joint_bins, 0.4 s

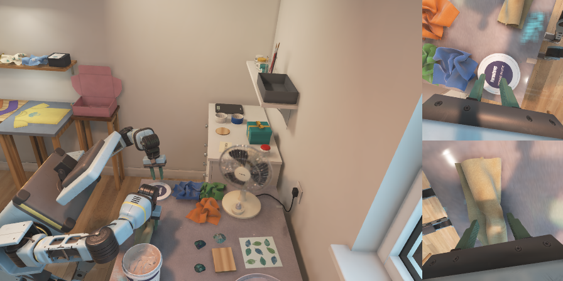R joints 148 10 -96 88 -70 88 -14, 521 10 28, -6 0 -100, 100 0 -6, 62. L joints 147 59 -78 111 -76 98 -36, 521 272 117, 17 -13 -98, -99 1 -17, 32. Torso joints 165. Base. Camera 786 -988 1129, 0 86 -52, 100 3 6

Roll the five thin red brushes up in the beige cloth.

128 128 122 129 128 122 128 143 128 128 128 128 128 128 128 74 128 128 128 128
